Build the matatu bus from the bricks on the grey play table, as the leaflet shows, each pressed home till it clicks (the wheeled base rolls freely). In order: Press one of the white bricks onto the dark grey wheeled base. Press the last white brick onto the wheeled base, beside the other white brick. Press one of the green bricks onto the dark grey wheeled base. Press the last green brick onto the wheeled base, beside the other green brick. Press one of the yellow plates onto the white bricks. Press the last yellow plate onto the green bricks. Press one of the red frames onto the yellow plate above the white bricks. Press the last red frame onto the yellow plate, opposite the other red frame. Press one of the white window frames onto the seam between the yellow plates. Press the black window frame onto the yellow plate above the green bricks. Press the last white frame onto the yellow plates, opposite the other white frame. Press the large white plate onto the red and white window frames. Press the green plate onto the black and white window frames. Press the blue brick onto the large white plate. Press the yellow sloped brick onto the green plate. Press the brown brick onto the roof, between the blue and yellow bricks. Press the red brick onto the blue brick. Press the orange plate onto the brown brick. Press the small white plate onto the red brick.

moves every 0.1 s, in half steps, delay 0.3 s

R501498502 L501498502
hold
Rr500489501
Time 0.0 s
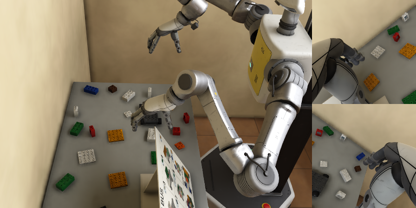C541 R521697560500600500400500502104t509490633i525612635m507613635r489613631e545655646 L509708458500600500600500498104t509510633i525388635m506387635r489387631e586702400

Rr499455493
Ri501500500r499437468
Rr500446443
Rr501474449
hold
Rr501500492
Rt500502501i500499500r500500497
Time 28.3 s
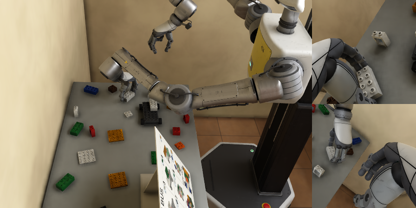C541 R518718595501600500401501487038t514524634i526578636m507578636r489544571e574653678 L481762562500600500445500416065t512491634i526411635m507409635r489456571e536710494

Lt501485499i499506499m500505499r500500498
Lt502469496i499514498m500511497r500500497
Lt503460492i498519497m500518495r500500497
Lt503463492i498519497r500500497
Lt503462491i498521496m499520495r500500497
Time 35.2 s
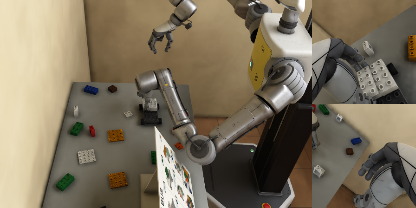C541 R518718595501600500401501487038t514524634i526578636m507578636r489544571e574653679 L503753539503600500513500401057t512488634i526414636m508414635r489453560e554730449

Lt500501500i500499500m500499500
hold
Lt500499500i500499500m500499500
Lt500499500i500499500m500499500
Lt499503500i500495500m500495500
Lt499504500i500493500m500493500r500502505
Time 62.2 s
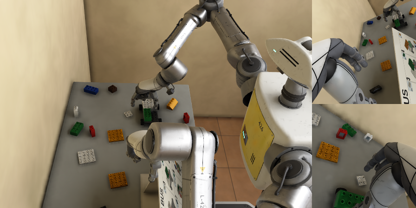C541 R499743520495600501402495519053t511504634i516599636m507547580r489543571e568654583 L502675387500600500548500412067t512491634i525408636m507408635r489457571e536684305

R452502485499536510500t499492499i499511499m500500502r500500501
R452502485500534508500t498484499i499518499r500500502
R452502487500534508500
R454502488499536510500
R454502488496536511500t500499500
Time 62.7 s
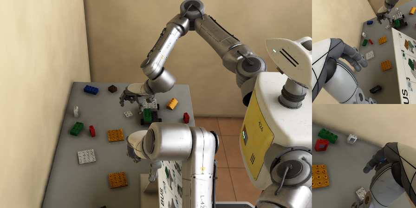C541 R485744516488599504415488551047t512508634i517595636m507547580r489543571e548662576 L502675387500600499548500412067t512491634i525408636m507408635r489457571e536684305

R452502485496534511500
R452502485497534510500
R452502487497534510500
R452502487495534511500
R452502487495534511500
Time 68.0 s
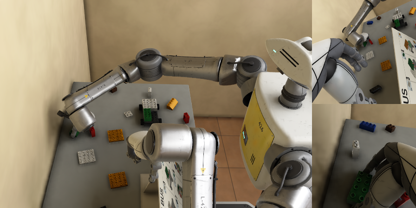C541 R430764504461591512530501595043t511507634i516584635m507547580r489543571e505690522 L503675387500600500548500412067t512491634i525408636m507408635r489457571e536684305

Rt501521499m500500497r500500497
R503498505t501521499m500500497r500500497
R503488505t501521499m500500497r500500497
R501472502t501520498m500500497r500501497
R502456501t501520498i502484497m500500497r500501497
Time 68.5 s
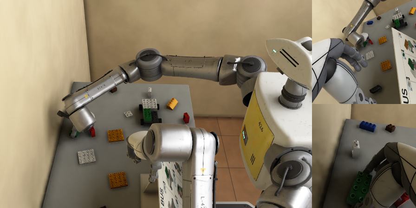C541 R430764504461591512530501595041t512507634i516582635m507547575r489543567e505690522 L503675387500600500548500412067t512491634i525408636m507408635r489457571e536684305

R506450502t501519498m500500497r500501497
R512452508t501518499i502483497m500500497r500501498
R524462524t500518499i501482497m500501498r500501498
R542476542t501518499m500501498r500502499
R558492557t501519499m500501499
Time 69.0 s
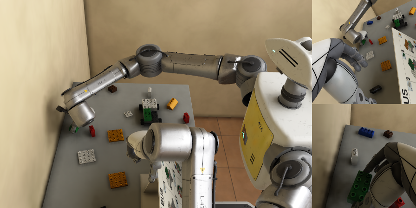C541 R430756504461591513530500595040t512510634i517584635m507547570r489544562e505685524 L502675387500600500548500412067t512491634i525408636m507408635r489457571e536684305

R568504567t501519498
R569518567t501519498e544510576
R563528561t501519498e540514562
R548534548t501518499
R532538531t501518499
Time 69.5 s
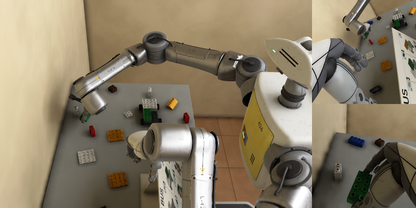C541 R442751516460591513530500596040t512509634i516584635m507548568r489547560e512680541 L502675387500600500548500412067t512491634i525408636m507408635r489457571e537684305

R519538514t501518499
R507532504t501519498
R502524501t500519498
R500514500t500519498
Rt500518499
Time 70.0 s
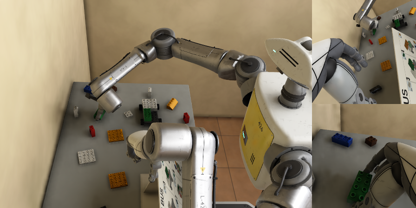C541 R453760527461591513530500595041t512509634i516583635m507548568r489547560e520684552 L502675387500600500548500412067t512491634i525408636m507408635r489457571e536684305

R502504501t500518499
Rt500518499
Rt500519499
Rt500514499i501487498
Rt500505500i501495500
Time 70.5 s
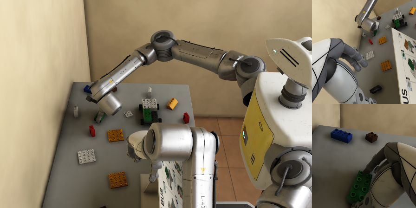C541 R453764527461591512530500595041t512509634i516584635m507548568r489547560e520686551 L503675387500600500548500412067t512491634i525408636m507408635r489457571e536684305

Rt500499500i500501500
hold
Rt500498500
Ri500499500
Rt499496500i500502500
Rt499491500i500508500m500499504r500499503
Rt498488500i500513500m500499506r500499506
Rt498487500i500510500m500500506
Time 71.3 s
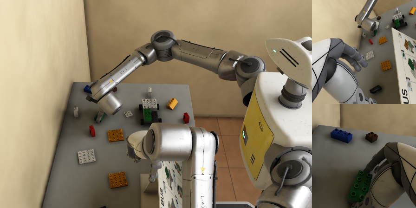C541 R453764527461591512530500595042t512509634i516587636m507548568r489547560e520686551 L503675387500600500548500412067t512491634i525408636m507408635r489457571e536684305

Rt498489499i500504500m500500507r500499506
Rt499492499i500499500m500500506r500498505
Rt499495499m500499505r500498504
hold
Rt500499500r500500501
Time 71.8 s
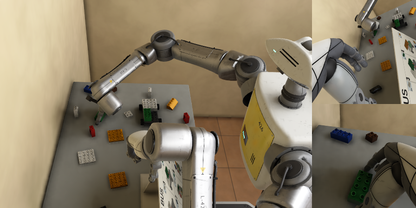C541 R453764527461591512530500595059t510498634i516598636m507547576r489545568e520686552 L502675387500600500548500412067t512491634i525408636m507408635r489457571e536684305

hold
Rt500501500
hold
Rt500502500
hold
Rt500503500
hold
Rt501504500
hold
Rt501505500
hold
Rt501505501
hold
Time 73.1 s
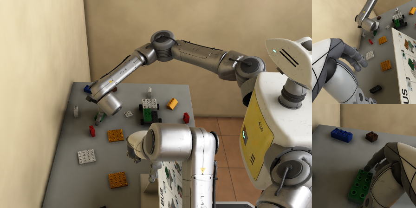C541 R453764527461591512530501595057t510499633i516597636m507547580r489544571e520686551 L502675387500600500548500412067t512491634i525408636m507408635r489457571e536684305

hold
R502494501
R502484501
R502468501501500496500t500501500
R502458501498500493500t500499500
R500460500495500484500t500499500
R498466501492500477500t500501500
R496472501492500472500
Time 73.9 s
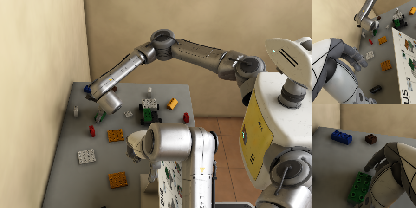C541 R453761527462592512530500595053t511503634i516597636m507547580r489544571e520684552 L502675387500600500548500412067t512491634i525408636m507408635r489457571e536684305

R496476501490500470500t500502500
R496478501490500470500e482486476
R498478501492500472500e481480473
R499484502494500479500e482480476
R500488500496500486500e487490481
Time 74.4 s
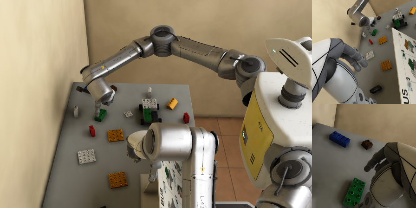C541 R453753527483598506530500595052t511504634i516597636m507547580r489544571e518679550 L502675387500600500548500412067t512491634i525408636m507408635r489457571e536684305

Re491496487
hold
R502498501500500500500
R502498501
hold
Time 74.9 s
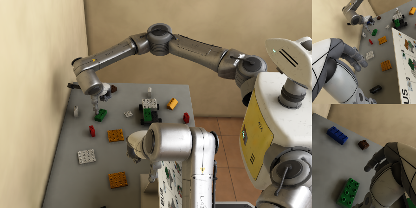C541 R452749527500600500530500595052t511504634i516597636m507547580r489544571e515675545 L502675387500600500548500412067t512491634i525408636m507408635r489457571e536684305

Rt500499500i500502500
Rt499495500i500507500
Rt498489500i500512500
Rt498488499i500512499
Rt498491499
Ri500503499
hold
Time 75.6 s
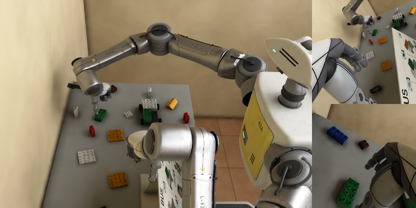C541 R453749527500600500530500595065t510496634i516607635m507547580r489544571e515675545 L502675387500600500548500412067t512491634i525408636m507408635r489457571e537684305

hold
R502500501500494500500t500502501i500499500
R502500501500488500500t501505501i500496500
R502500501500478500500t501508501i500494500
R502502501500470500500t502510500i500494499
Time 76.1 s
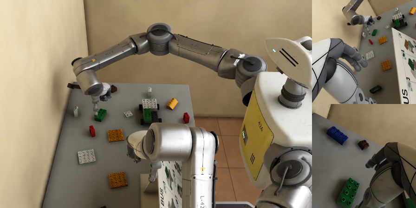C541 R452749527500600500529500596072t509490633i516609635m507547580r489544571e515675545 L502675387500600500548500412067t512491634i525408636m507408635r489457571e537684305

R502502501500466500500t501508500
R502502499500464500500i500494499
R502502501500462500500t501502499i500493497
R502502499500464500500t501505499i500490493
R502502501499464502500t502509496i500490490
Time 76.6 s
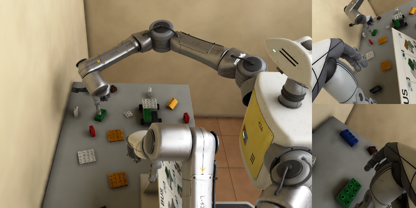C541 R452750527500600501505499600054t511502635i516598636m507547580r489544571e517673549 L502675387500600500548500412067t512491634i525408636m507408635r489457571e537684305

R502502501498464501500t502511493i500490491
R502502501498464499500t503510491i501490495
R502502501500464500500t502510492i501490498
R502502501500464500500t502510495i500497500
R502502501500462500500t501508498i500497500
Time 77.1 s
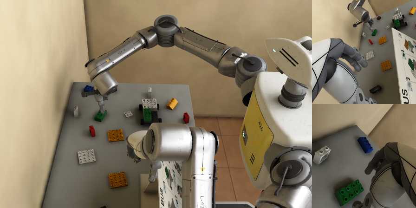C541 R452751527500600500470500596035t513513629i516582625m507547580r489544571e522670555 L502675387500600500548500412067t512491634i525408636m507408635r489457571e537684305

R502502501499462502500t501506499
R502504501499464502500t500500501
R502504499500464500500t499499501i501492498m500500499r500500499
R502502501500464500500t500500499i500499500m500500501r500500501
R502502501498464499500t500504498i500498499r500500501
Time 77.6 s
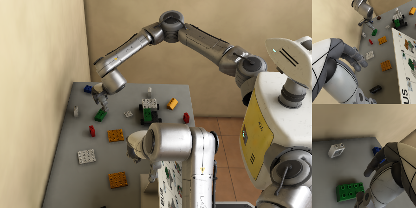C541 R452752527500600500439500579020t515525622i517575624m507547580r489544571e527668561 L502675387500600500548500412067t512491634i525408636m507408635r489457571e537684305

R502502501498464501500t501503499i500503501r500500501
R502502499499464502500i500502500
R502502501500464500500
R500506500498466499500
R502508501498472501500
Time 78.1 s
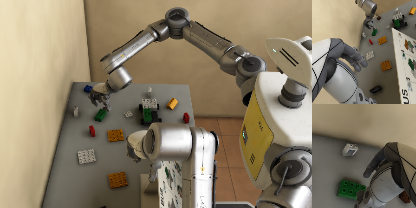C541 R452754527500600500416500554017t516527622i518573623m507547580r489544572e533667566 L502675387500600500548500412067t512491634i525408636m507408635r489457571e537684305

R502510501499480502500
R502510501500488500500
hold
hold
hold
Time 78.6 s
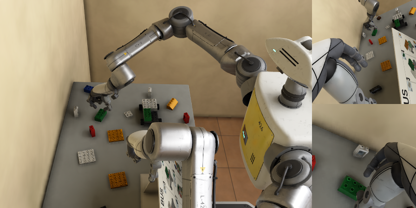C541 R452756527500600500405500530018t516527622i518574623m507547581r489544572e538667570 L502675387500600500548500412067t512491634i525408636m507408635r489457571e537684305

hold
R502498499
R503498497
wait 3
R501510498
R501522498
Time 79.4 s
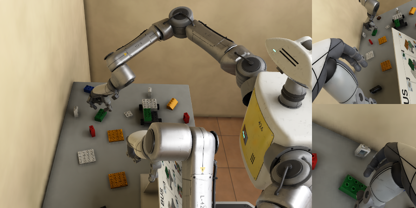C541 R452757527500600500404500530018t516527622i518574623m507547581r489544572e538668570 L502675387500600500548500412067t512491634i525408636m507408635r489457571e536684305

R501524498
R501516498
R502508499
R502502499
R502500501
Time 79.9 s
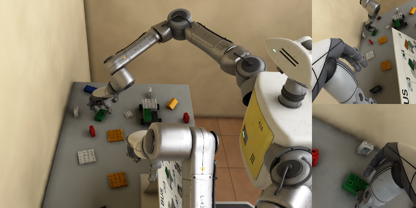C541 R452761526500600500404500529018t516527622i518574623m507547581r489544572e537670569 L502675387500600500548500412067t512491634i525408636m507408635r489457571e536684305

hold
hold
hold
R502496499499502502500t500503500i500497500
Rt501505500i500495500
R502498499
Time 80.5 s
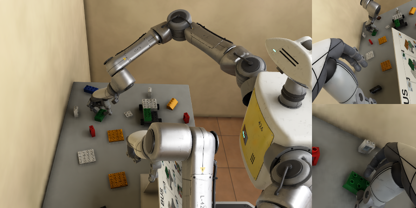C541 R452762527500600500404500529018t516527622i518574623m507547581r489544572e536671569 L502675387500600500548500412067t512491634i525408636m507408635r489457571e536684305

Rt501505500i501495500
Rt501504500i501495500
Rt501505500i501495500
Rt500501500i500499500
Rt500503499i500497498m500500499r500500499
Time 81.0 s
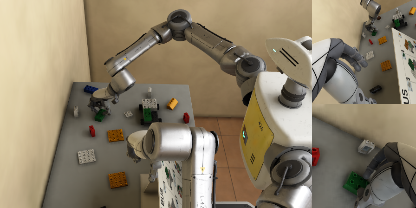C541 R452762526499600500405500530009t517532622i518569624m507547581r489544572e536671569 L502675387500600500548500412067t512491634i525408636m507408635r489457571e536684305

Rt500505498i500495497m500500497r500500497
Rm500500496
Rt500505499i501495499r500500497
Rt500506498m500500497r500500497
R502496499t500506498i501494498m500500497r500500497
R502488499t501507498i501493498m500500497r500500497
